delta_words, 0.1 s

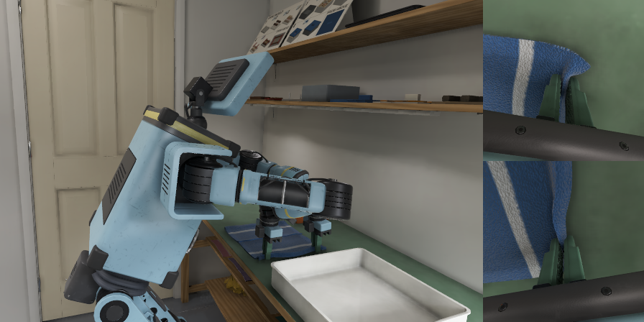R 110 526 1104, -2 100 4, 41 5 -91, 4. L 304 526 1185, 7 99 8, 42 4 -91, 10. Base. Camera 1341, 1 17 99, 100 -4 0

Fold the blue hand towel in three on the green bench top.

R down 3 away 1 tipaway 0 close 4 L down 4 away 1 tipnear 1 close 5 B500500500
